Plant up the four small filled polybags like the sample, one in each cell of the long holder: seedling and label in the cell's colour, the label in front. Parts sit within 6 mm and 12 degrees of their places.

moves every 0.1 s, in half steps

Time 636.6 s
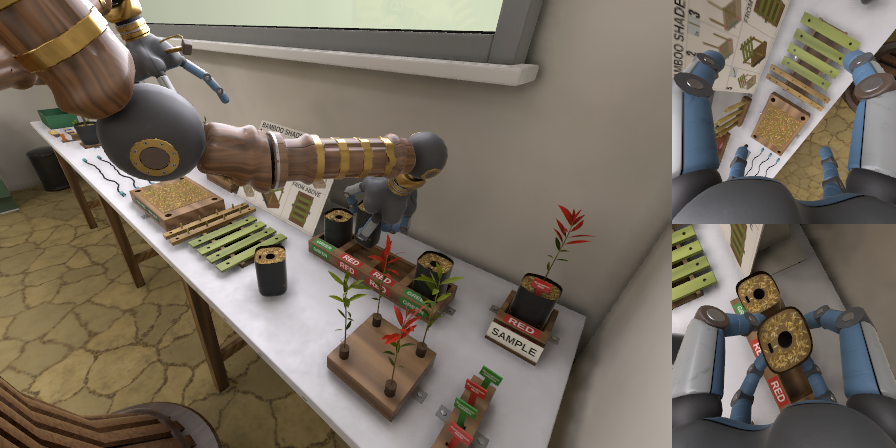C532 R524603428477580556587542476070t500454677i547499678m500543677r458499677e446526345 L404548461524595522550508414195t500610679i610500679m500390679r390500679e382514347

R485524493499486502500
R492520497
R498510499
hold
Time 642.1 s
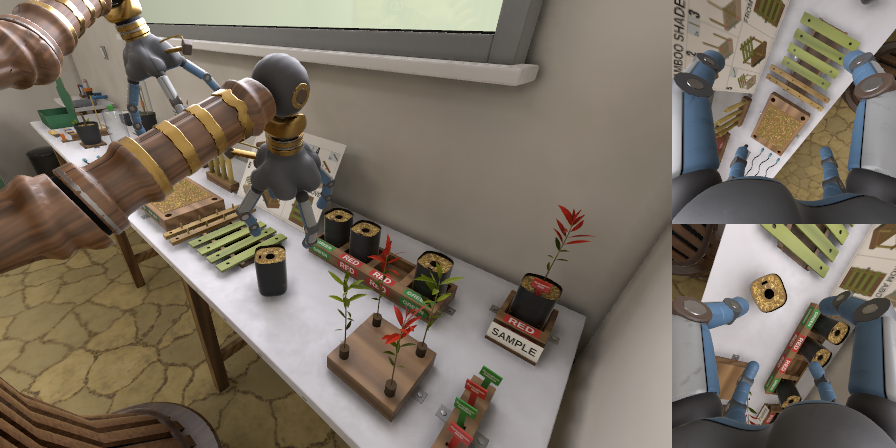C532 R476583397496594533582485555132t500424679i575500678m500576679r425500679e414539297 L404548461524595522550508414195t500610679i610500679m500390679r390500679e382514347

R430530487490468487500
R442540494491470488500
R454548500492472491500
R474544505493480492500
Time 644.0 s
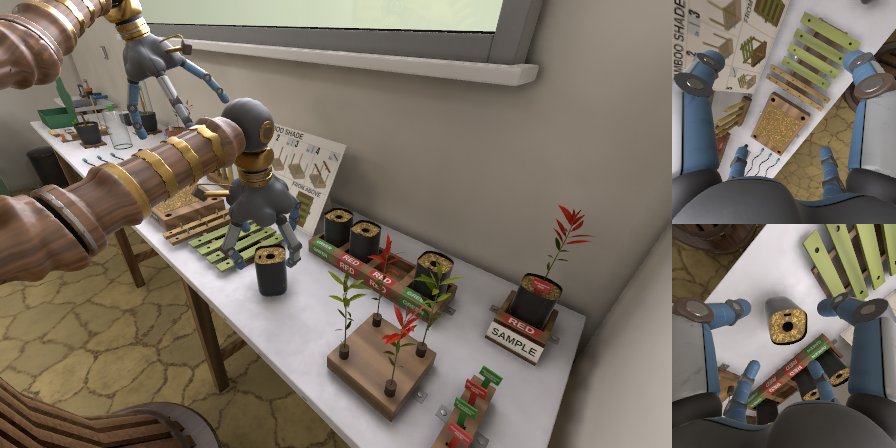C532 R464602398498597524564483575121t500430679i570500678m500571679r429500679e413538291 L404548461524594522550508414195t500610679i610500679m500390679r390500679e382514347

R497564518t500512500i488500500m500488500r512500500
R495560516t500512500i488500500m500488500r512500500
R495552514t500512500i489500500m500488500r512500500
R496540509t500512500i489500500m500488500r512500500
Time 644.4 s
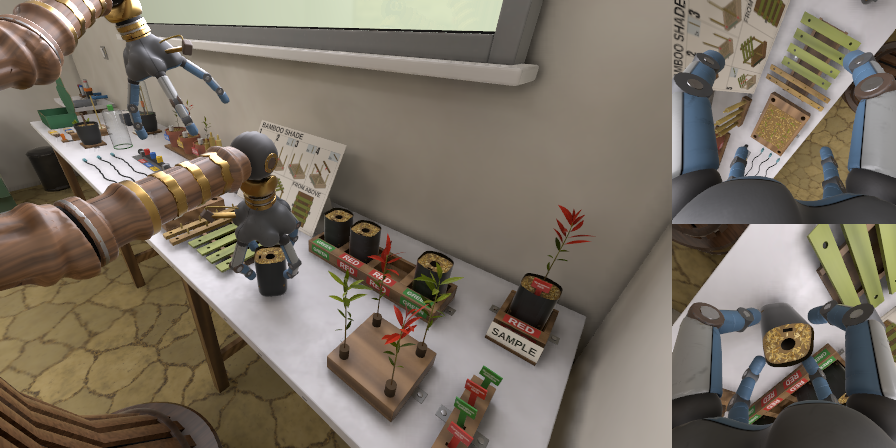C532 R464616401497597524564483575091t500446679i556500678m500556679r444500679e414538294 L404548461524595522550508414195t500610679i610500679m500390679r390500679e382514347

R498526506t500512500i489500500m500488500r512500500
R498512503t500511500i489500500m500488500r512500500
Rt500502499i497500499m500496498r503500499
Rt500505497i491500497m500489496r509500496
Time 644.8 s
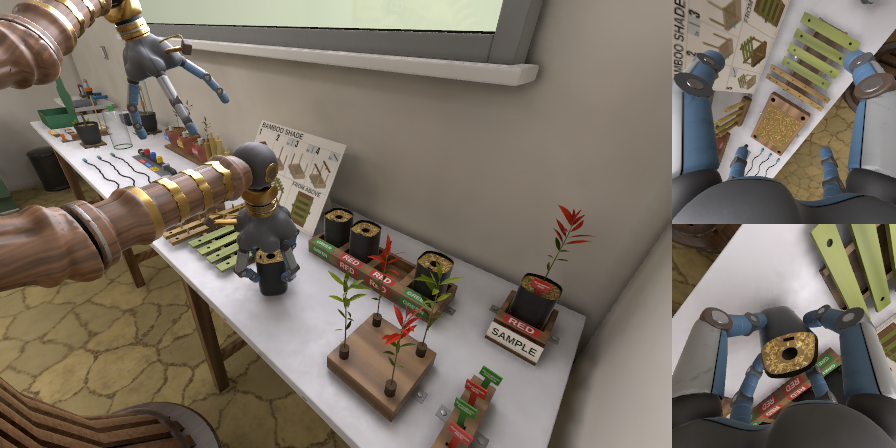C532 R464619402498597524564483575077t500453680i550500679m500550680r451500680e414538295 L404548461524594522550508414195t500610679i610500679m500390679r390500679e382514347

Rt500510495i484500494m500482493r516500493
Rt500511496i483500494r517500494
Rr515500495
Ri486501496
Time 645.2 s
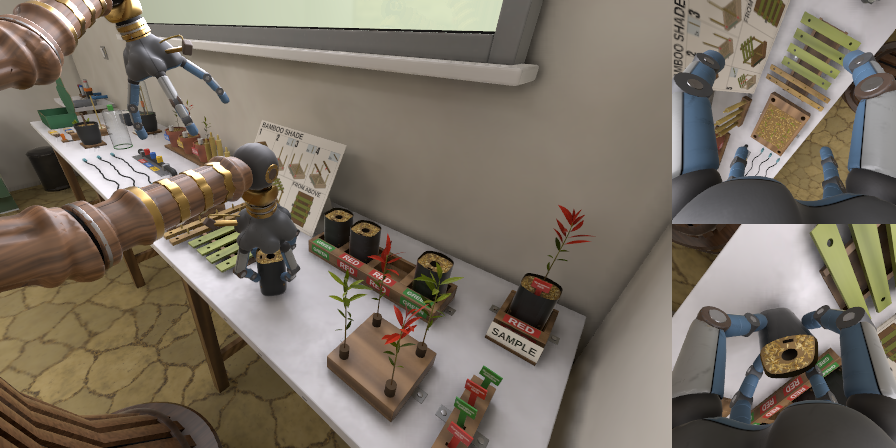C532 R464620402498597524564483575074t500455678i547500677m500548678r453500678e414538296 L404548461524595522550508414195t500610679i610500679m500390679r390500679e382514347

hold
hold
R498498499
hold
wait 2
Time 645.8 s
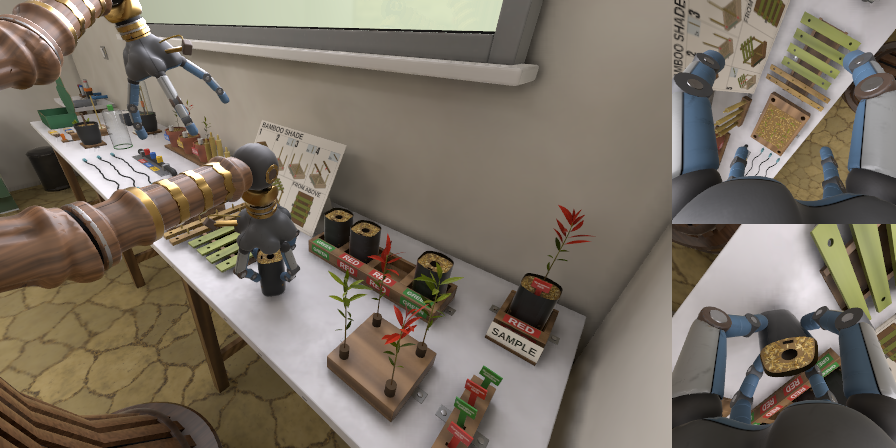C532 R464620402498597524564483575071t500456678i545500677m500546678r455500677e414538295 L404548461524595522550508414195t500610679i610500679m500390679r390500679e382514347

R497484500
R500468500
R513450500
R527438501
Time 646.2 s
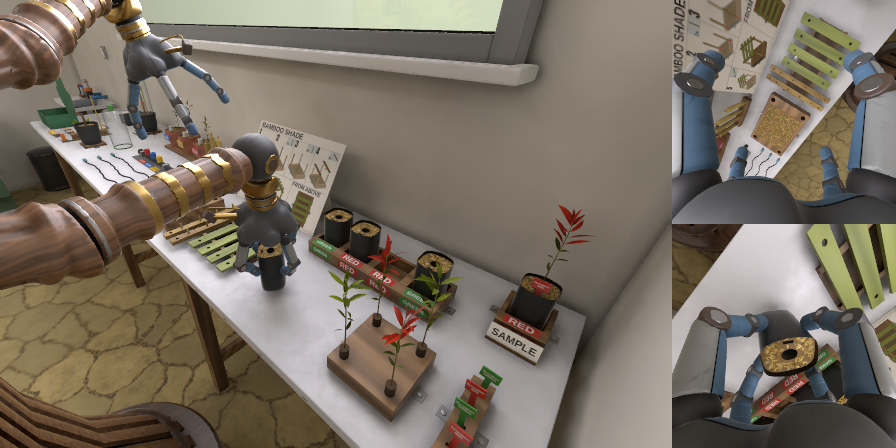C532 R465614402498597524564483575070t500456678i545500677m500545677r455500677e414538295 L404548461524595522550508414195t500610679i610500679m500390679r390500679e382514347

R552436502
R576442503
R592456502
R596466503
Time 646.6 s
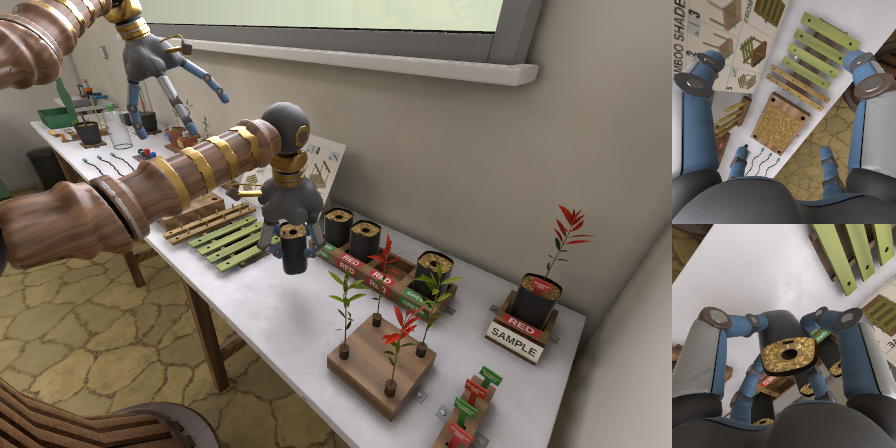C532 R481602403497597524564483575069t500456678i545500677m500545677r455500677e417539304 L404548461524594522550508414195t500610679i610500679m500390679r390500679e382514347

R596472503498488499500m499488496r512500496
R594476501498476499500
R593482503498470499500
R592486505500466497500
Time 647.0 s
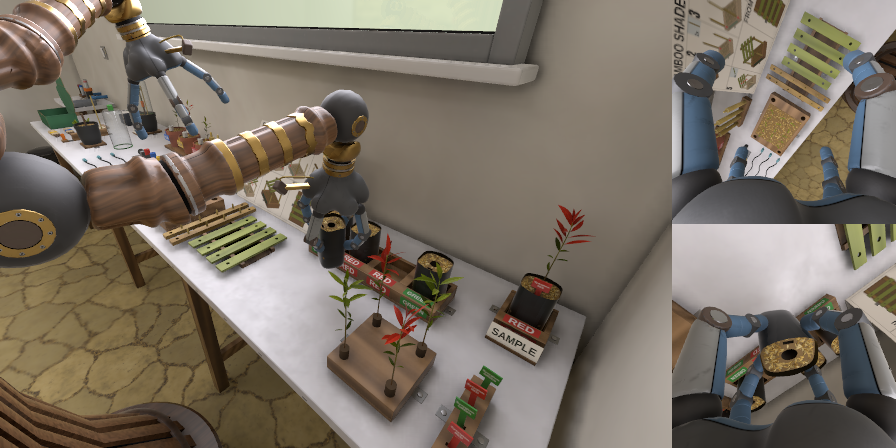C532 R502598403493597523552483584069t500456678i544500677m500545677r455499677e425537322 L404548461524594522550508414195t500610679i610500679m500390679r390500679e382514347

R592488507500464497500
R593490510498464499500
R593494513498466499500
R592500517500466497500e583452579
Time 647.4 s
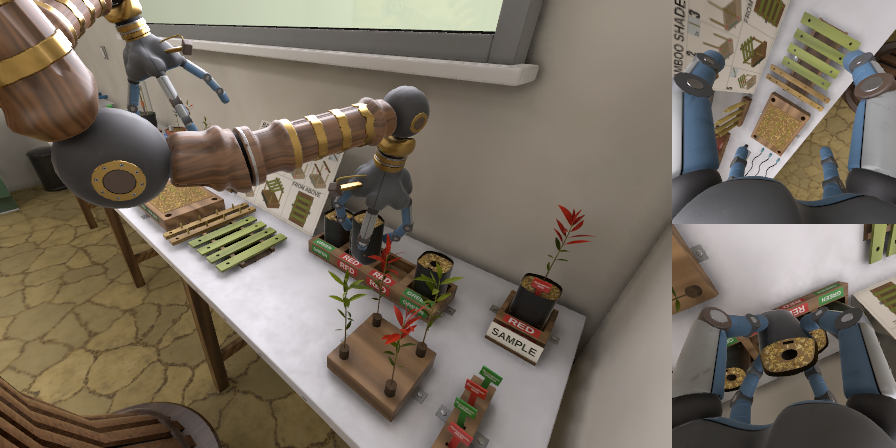C532 R523596405487597521527483595069t500456678i544500677m500545677r455499677e441530339 L404548461524594522550508414195t500610679i610500679m500390679r390500679e382514347

R586510523498466496500
R575518530498466496500
R553528526500472497500
R528534519500480497500
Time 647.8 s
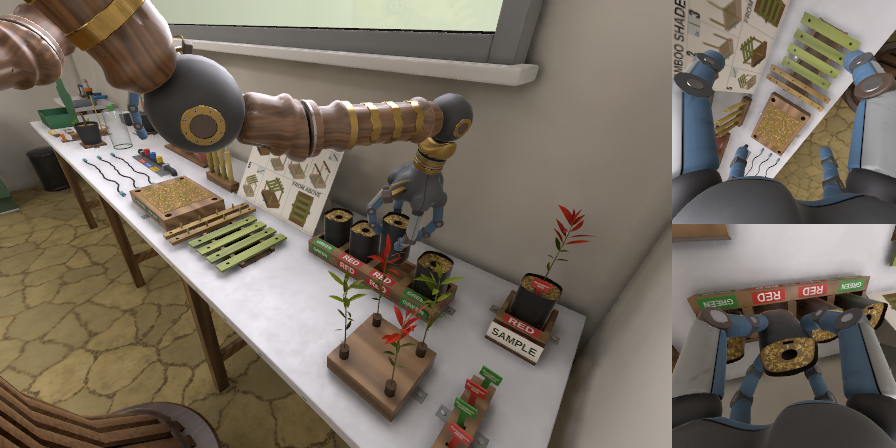C532 R540601411482597517502483599069t500456678i544500677m499545677r455499677e459518352 L404548461524594522550508414195t500610679i610500679m500390679r390500679e382514347

R508532509
R499522502
R493510500500500497500
hold
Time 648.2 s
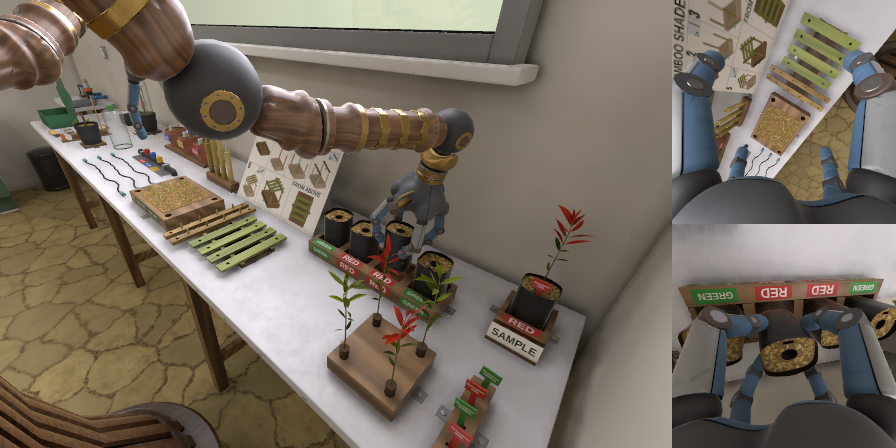C532 R541607412482597515498484599069t500456678i544500677m499545677r455499677e463515353 L404548461524594522550508414195t500610679i610500679m500390679r390500679e382514347

hold
R497498500
Ri489499496
R497502500
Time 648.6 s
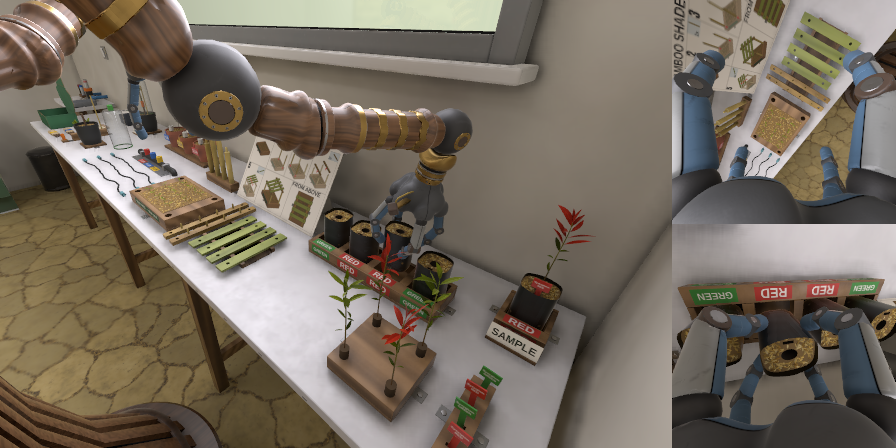C532 R541607412483597515498484599069t500456678i544500677m499545677r455499677e463515353 L404548461524595522550508414195t500610679i610500679m500390679r390500679e382514347

R497504500499502502500
R497506500
R497508500
R497518498
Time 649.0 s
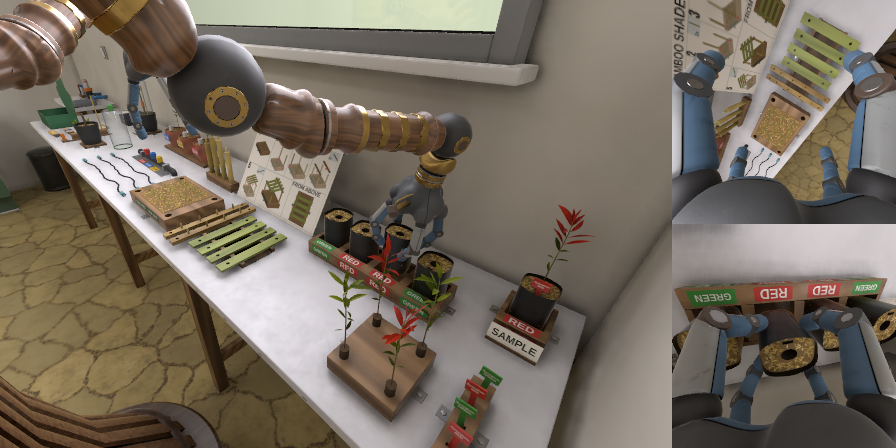C532 R541609412482597515499485599069t500456678i544499677m499544677r455499677e464514353 L404548461524595522550508414195t500610679i610500679m500390679r390500679e382514347

R497526498
R497526498
R496520499
R497514500
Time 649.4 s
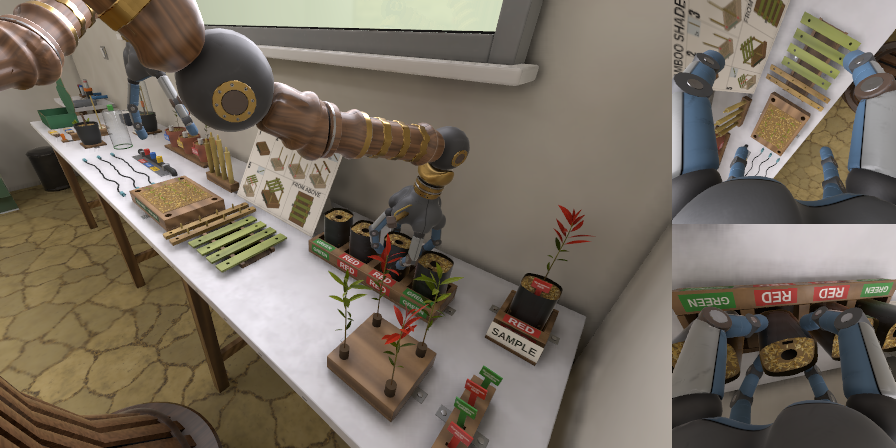C532 R541615412482597515499485599069t500456678i544499677m499544677r455499677e467513354 L404548461524595522550508414195t500610679i610500679m500390679r390500679e382514347

R497512500
R498506499
R497502498i490501497m500489497r512499497
hold
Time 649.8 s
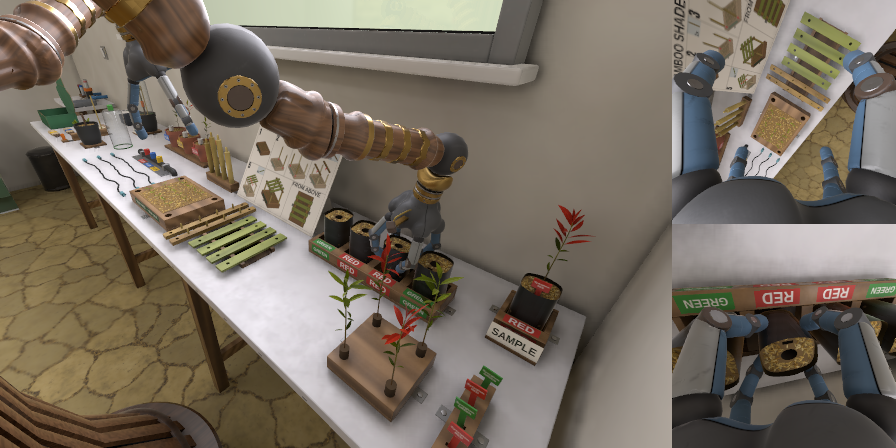C532 R541618412482597515499485599069t500456678i544499677m499544677r455499677e468512354 L404548461524595522550508414195t500610679i610500679m500390679r390500679e382514347

R496498499
hold
hold
Rt500504498i495500498m500494498r506500498
R496498499t500501500i499500500m500499500r500500501
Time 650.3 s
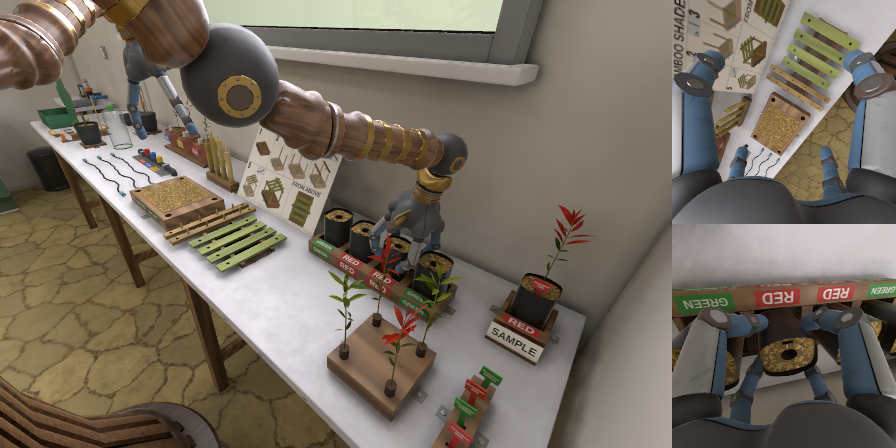C532 R541618412482597515499484599070t500455678i545499677m500545677r455499678e468512354 L404548461524595522550508414195t500610679i610500679m500390679r390500679e382514347

Rt500499500i501500500m500501500r499500500
Rt500499500i501500500m500502500r498500500
Rt500498500i502500500m500502500r498500500
Rt500498500i502501500m500502500r498500500
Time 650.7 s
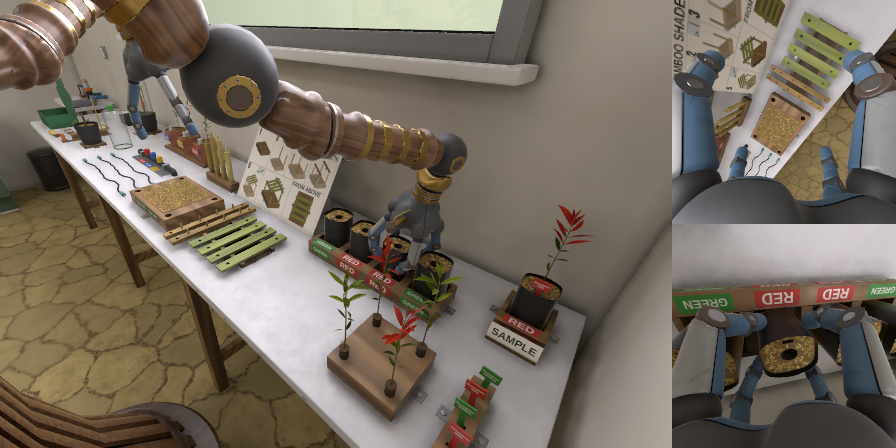C532 R541618412482597515499485599075t500453678i547499677m499548678r452499678e468512354 L404548461524595522550508414195t500610679i610500679m500390679r390500679e382514347

Rt500490500i510501500m500509500r490500500
Rt500485501i517501501m500516501r485500501
Ri513500501m500513501
hold
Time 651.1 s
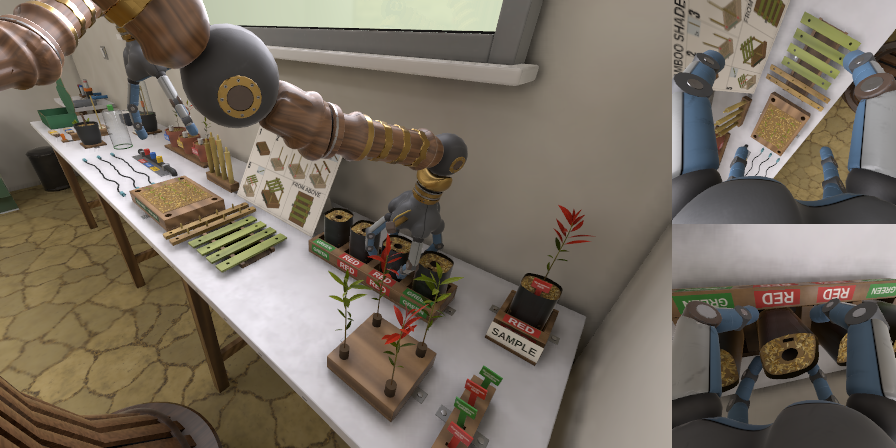C532 R541618412482597515499485599103t500439679i562500678m499561679r439499679e468512354 L404548461524595522550508414195t500610679i610500679m500390679r390500679e382514347

hold
Rt500499500r499501500
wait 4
R496496499
hold
hold
R496496499
hold
R497494498t500503500i498500501m501497500r503500500
R501478496t500508500i492500501m501492500r509500500
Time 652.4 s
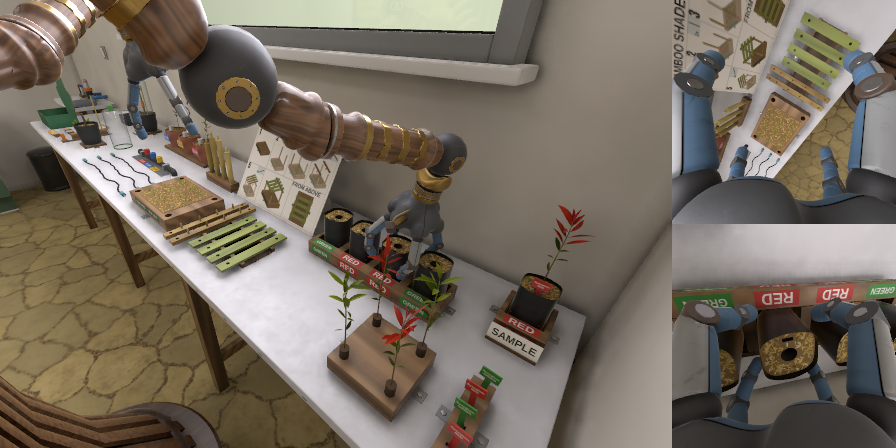C532 R541618412482597515499485599105t500438679i562500679m500562679r438500679e468512354 L404548461524595522550508414195t500610679i610500679m500390679r390500679e382514347

R503458492t500512500i488500500m500488500r512500500
R506440492t500512500i488500500m500488500r513500500
R508430489t500512500i487500500m500488500r513500500
R511424486500500497500t500512500i501500500m500502500r513500500
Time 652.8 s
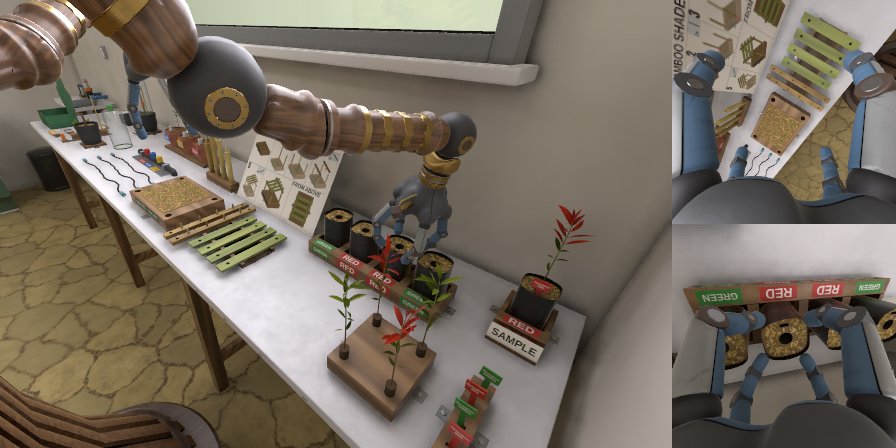C532 R543606410483597515499484599077t500453679i549500679m500549679r452500679e464515352 L404548461524595522550508414195t500610679i610500679m500390679r390500679e382514347

R516422482499500494500t500512500m500505500r513500500
R526422469498500486500t500512500r513500500
R535424451497500480500t500502499i491500499m500492499r505500498
R542430439498500476500t500510495i473500493m500474493r517500492
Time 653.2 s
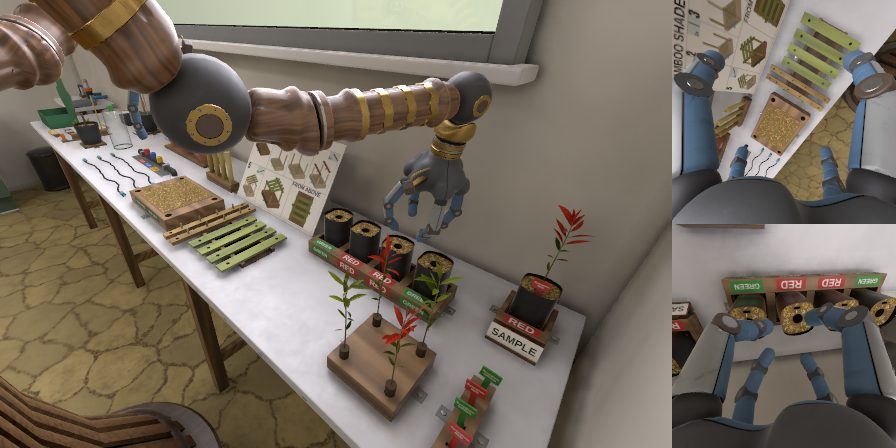C532 R549590403493599514498486599066t500466679i551500679m500552679r466500679e460519348 L404548461524595522550508414195t500610679i610500679m500390679r390500679e382514347

R549438432497502475500t500504500i496500500m500496500r504500500e486516479
R551446426497502475500t500502501i499500501m500499501r501500502e490512480
R554452426497502475500t500499503i500500503m500500503
R553460420496502479500t500500501i490500501m500491501
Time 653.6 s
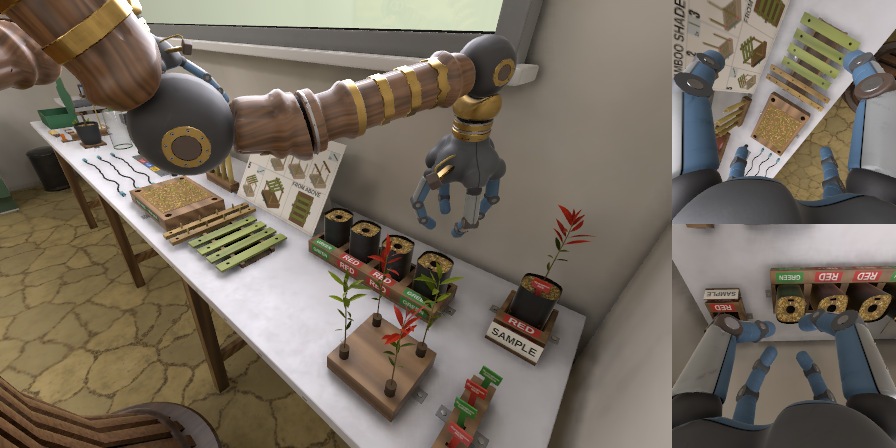C532 R562578387512599513496488599053t500469679i541500679m500542678r471500679e456523342 L404547461524595522550508414195t500610679i610500679m500390679r390500679e382514347

R553466417496502482500i489500500m500489500
R550476415497500488500t500509496i489500495m500490496r511500495
R548482411499500492500t500518491i478500488m500478488r525500487
R543490407498500496500t500498501i499500501m500498501r498500501
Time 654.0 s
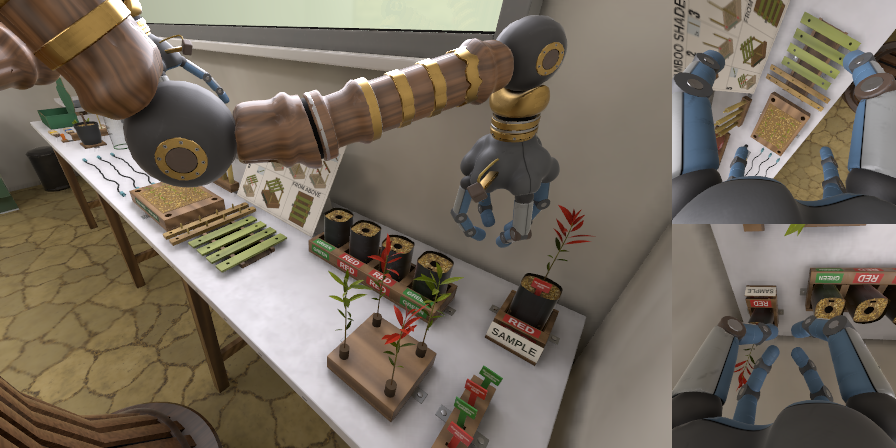C532 R574572369521597511496490599028t500479675i524500674m500526674r481500674e459524337 L404548461524595522550508414195t500610679i610500679m500390679r390500679e382514347

R535500404496500502500t500499500i497500500m500497500r500500501
R521514403495500506500t500489505i510500506m500509506r484500507
R505528404497502510500i506500503m500505503
R482542411498502513500
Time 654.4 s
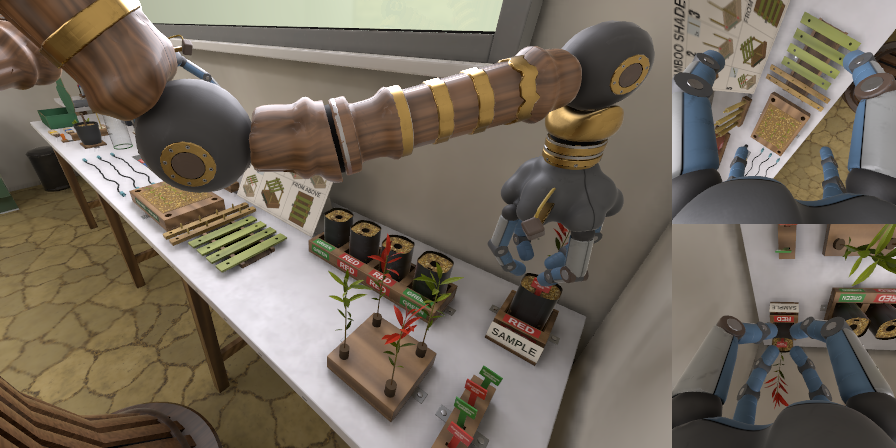C532 R580576347516598509496492600037t500472678i527500677m500528678r473500678e465523331 L404548461524595522550508414195t500610679i610500679m500390679r390500679e382514347

R464552425497500518500r497500501
R452564441497498520500
R448574456497498520500
R456578472498500519500
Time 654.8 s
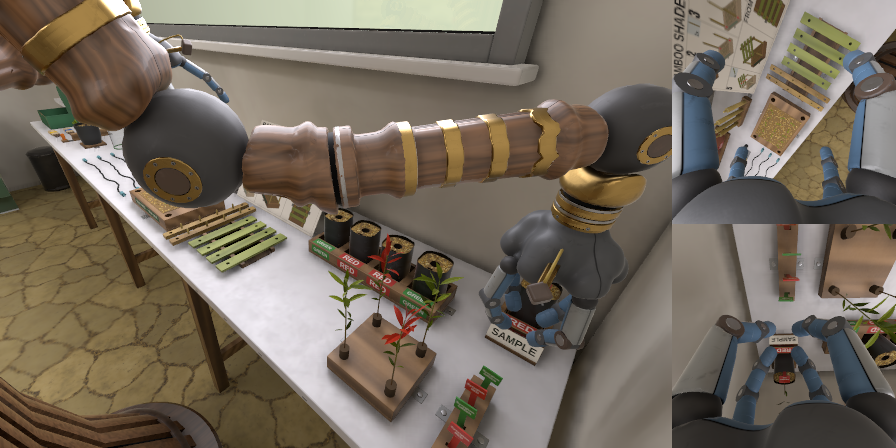C532 R570590334502600507496493600040t500470679i529500679m500529679r470500679e464524326 L404548461524594522550508414195t500610679i610500679m500390679r390500679e382514347

R471574483499500517500
R483560492500500510500e520488503
R491542496499500504500e515490507
R494518501e510494503
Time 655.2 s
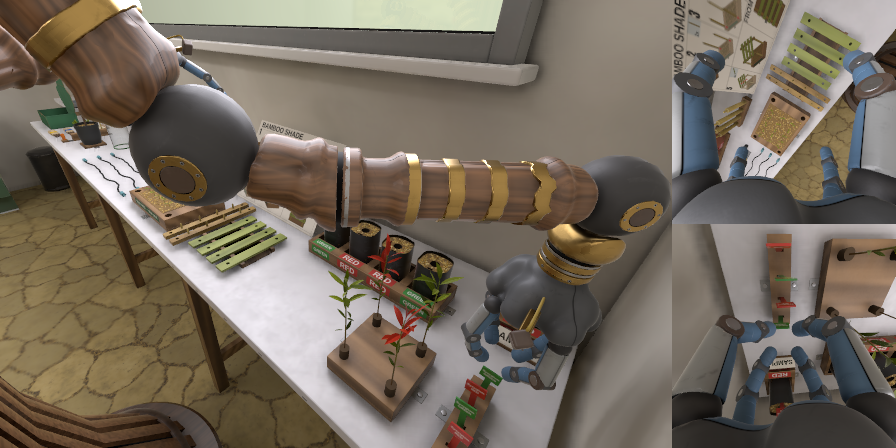C532 R566605331492599507497492600040t500470679i529500679m500529679r470500679e467523326 L404548461524595522550508414195t500610679i610500679m500390679r390500679e382514347

R497502500e507498500
hold
hold
R497518500t500503500i498500500m500498500r502500500
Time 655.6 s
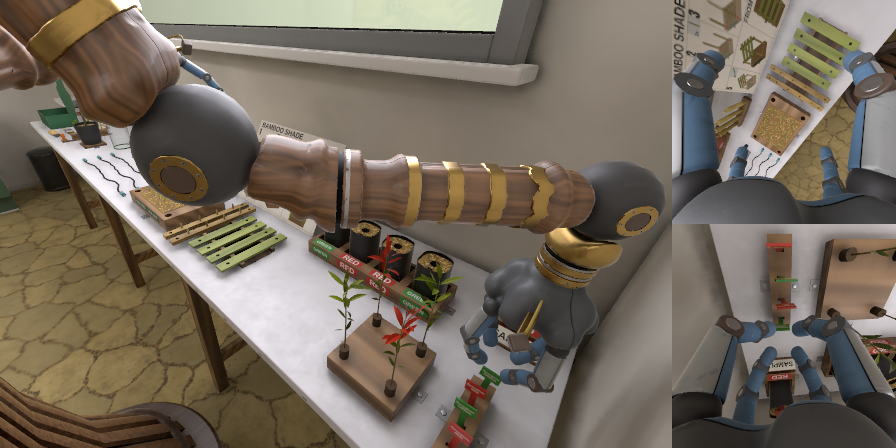C532 R566605331493599507497493600040t500470679i529500679m500529679r470500679e467523326 L404548461524594522550508414195t500610679i610500679m500390679r390500679e382514347

R497540500t500505500i496500500m500496500r504500500
R498544499t500505500i496500500m500495500r504500500
R498538499t500505500i495500500m500495500r505500500
R497528500t500505500i495500500m500495500r505500500
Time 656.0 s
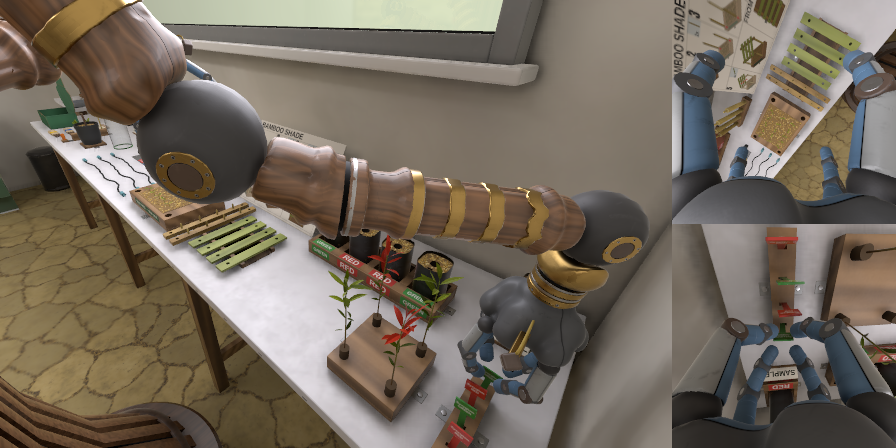C532 R566615331492599507497493600030t500476679i525500679m500525679r474500679e469522325 L404548461524595522550508414195t500610679i610500679m500390679r390500679e382514347

R494516501t500505500i495500500m500495500r505500500
R496506499t500505500i495500500m500495500r505500500
Rt500505500i495500500m500495500r505500500
Rt500505500i495500500m500495500r505500500
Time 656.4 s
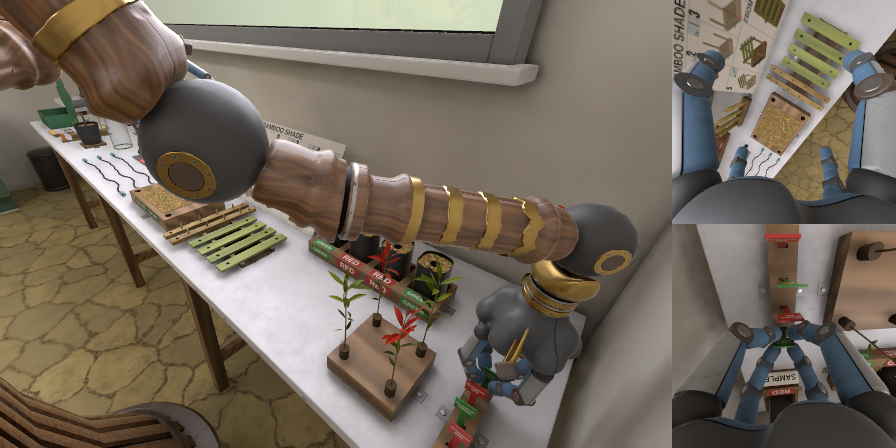C532 R566617331493599507497493600018t500482679i520500679m500519679r480500679e469522325 L404548461524595522550508414195t500610679i610500679m500390679r390500679e382514347

Rt500505500i495500500m500495500r505500500
Rt500505500i495500500m500494500r505500500
Rt500505500i494500500m500494500r506500500
R497496500t500500499i494500500m500494500r501500500
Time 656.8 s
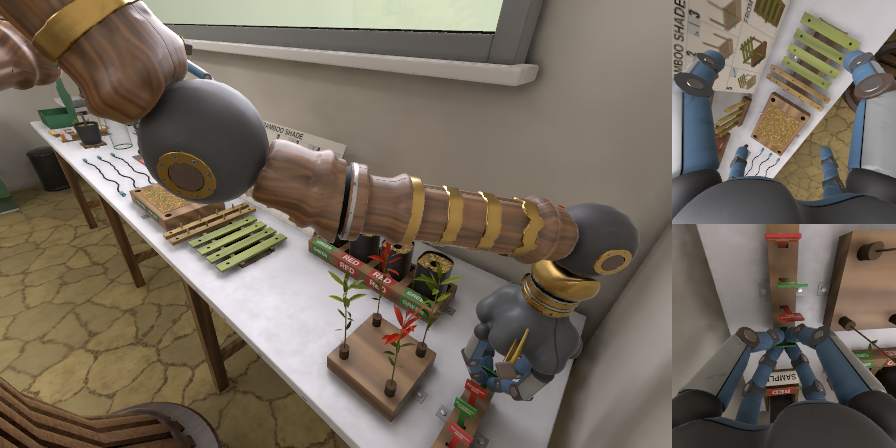C532 R566617331493600507497493600007t500488680i514500680m500514680r485501680e469522325 L404548461524595522550508414195t500610679i610500679m500390679r390500679e382514347

Rt500503499i496500498m500496498r504499498
Rt500508495i490501493m501490493r511499493
Rt500513493i485501490m501484489r517499490
Rt500513492i483501489m501482489r518499489
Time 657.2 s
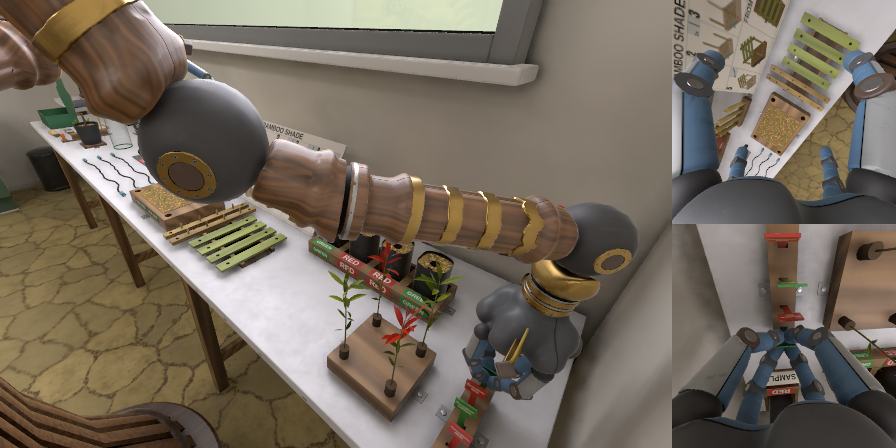C532 R566617331493599507497493600004t500489679i512500678m499512679r487501678e470522325 L404548461524595522550508414195t500610679i610500679m500390679r390500679e382514347

hold
hold
R497484500r516498490
R498468499
R498456499
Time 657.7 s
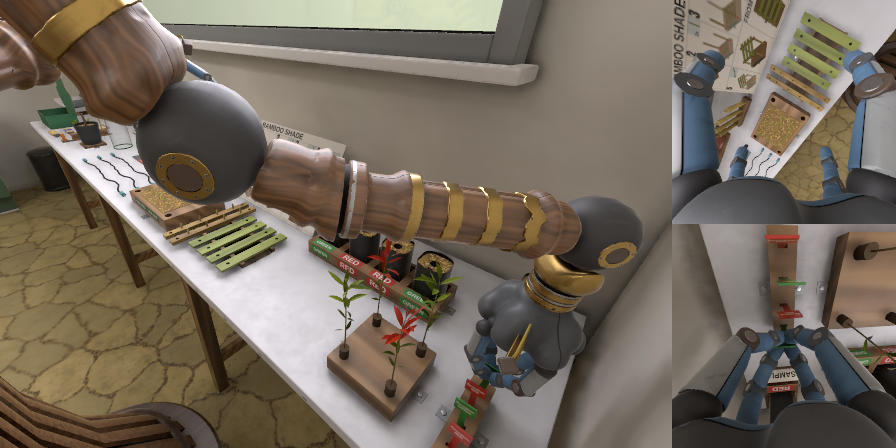C532 R567614331493600507497493600003t500489678i512500678m499512679r487501678e469522325 L404548461524595522550508414195t500610679i610500679m500390679r390500679e382514347

R498448499
R507442510
R517440528
R524442548501500498500
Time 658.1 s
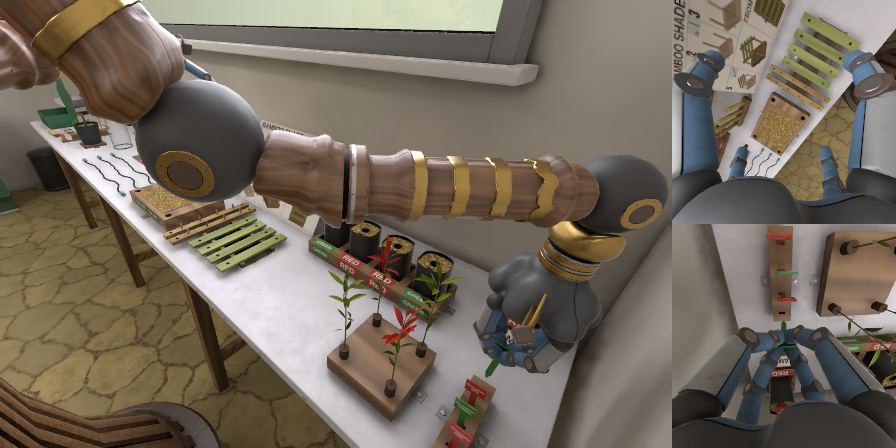C532 R569602334493600507497493600003t500489678i512500678m499512679r487501678e469522326 L404547461524594522550508414195t500610679i610500679m500390679r390500679e382514347

R528444566500502497500
R525450579498502496500m502483489r516497490
R515456587497502498500
R502462590497504498500
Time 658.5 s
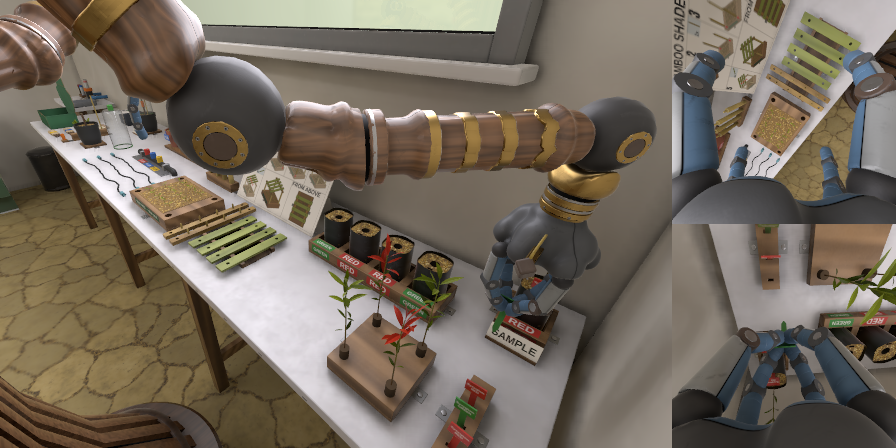C532 R574592350495600506498494600003t500489678i512499678m499511678r487501678e473517334 L404548461524595522550508414195t500610679i610500679m500390679r390500679e382514347

R494466591498504496500
R481470591500504497500e493488545
R468474591
R456478587500504500500
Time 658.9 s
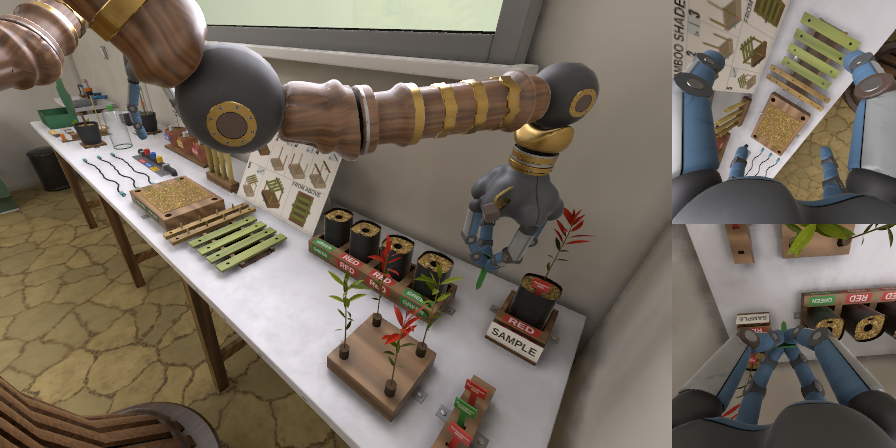C532 R571586370497600505501495600003t500489678i512499678m499511678r488501678e471516342 L404548461524595522550508414195t500610679i610500679m500390679r390500679e382514347

R448480581m502484490r516496491
R443484575499502502500
R442492564499504502500
R452504546
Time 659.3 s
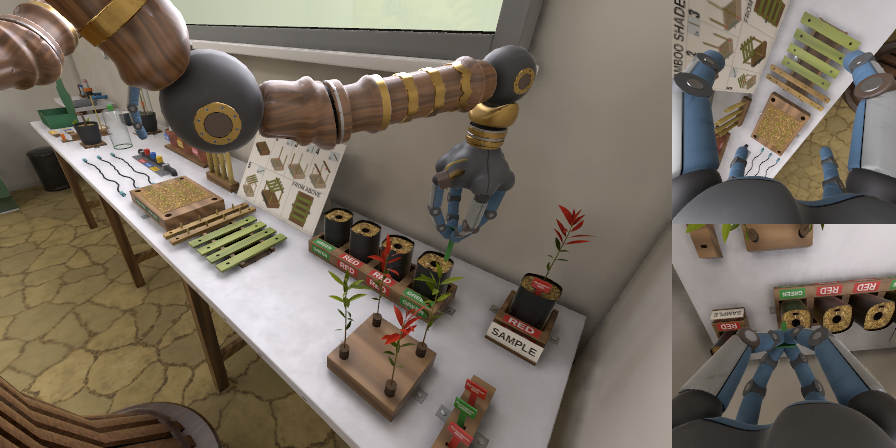C532 R559583387497600503504497600003t500489678i512499678m499512678r487501678e463518347 L404548461524595522550508414195t500610679i610500679m500390679r390500679e382514347

R467514530
R482520514
R492520504
R496512499
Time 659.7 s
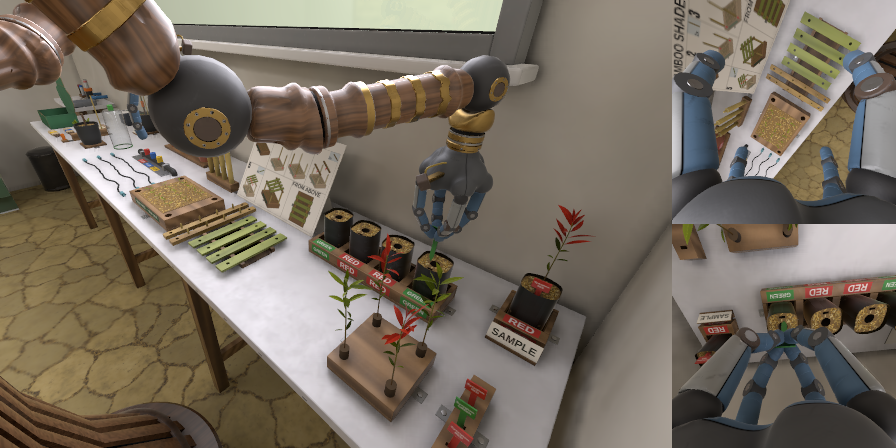C532 R555587391497600504504497600003t500489678i512499678m499512678r487501678e461519348 L404548461524595522550508414195t500610679i610500679m500390679r390500679e382514347

R498502499500500500500
R497496500
hold
hold
